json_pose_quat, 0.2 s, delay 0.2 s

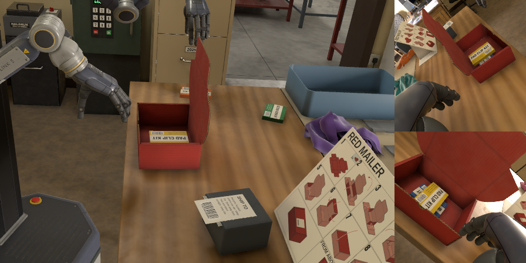R 411 -219 152, 0 0 -100, 91 42 0, 88, tips 15 -5 124, 21 98 126, 4 99 125, -13 99 122, -28 99 105. L 500 291 221, -1 0 -100, -41 91 0, 96, tips 15 12 123, 21 -106 124, 4 -106 125, -13 -107 121, -28 -104 102. Base. Camera 826 -1138 675, -16 86 -49, 97 23 9
{"right": {"position": [0.411, -0.219, 0.152], "rotation": [0.002, 0.538, 0.843, 0.001], "gripper": 0.088, "thumb": [0.015, -0.005, 0.124], "index": [0.021, 0.098, 0.126], "middle": [0.004, 0.099, 0.125], "ring": [-0.013, 0.099, 0.122], "little": [-0.028, 0.099, 0.105]}, "left": {"position": [0.500, 0.291, 0.221], "rotation": [0.003, 0.208, -0.978, 0.001], "gripper": 0.096, "thumb": [0.015, 0.012, 0.123], "index": [0.021, -0.106, 0.124], "middle": [0.004, -0.106, 0.125], "ring": [-0.013, -0.107, 0.121], "little": [-0.028, -0.104, 0.102]}, "base": [0.000, 0.000, 0.000]}

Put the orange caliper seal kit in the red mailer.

{"left": {"position": [0.526, 0.312, 0.147], "rotation": [-0.001, 0.105, -0.994, 0.001], "thumb": [0.015, 0.013, 0.122], "ring": [-0.013, -0.106, 0.122], "little": [-0.028, -0.105, 0.102]}}
